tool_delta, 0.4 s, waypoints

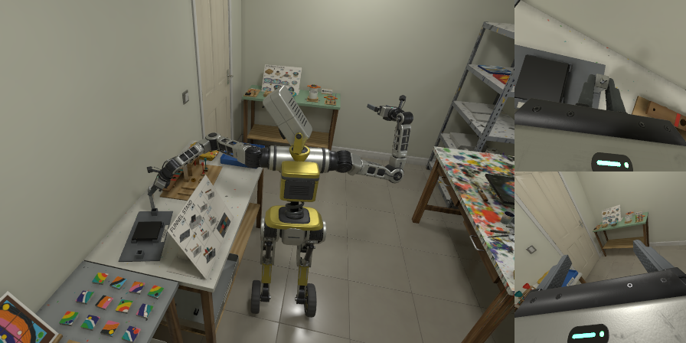R 684 604 1586, -28 9 96, 95 13 27, 110. L -532 987 1271, -64 77 -3, -5 0 100, 20. Base. Camera 1929, 2 55 83, 100 -3 0

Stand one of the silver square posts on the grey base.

R501500499 L484500519500500500491 B500500500
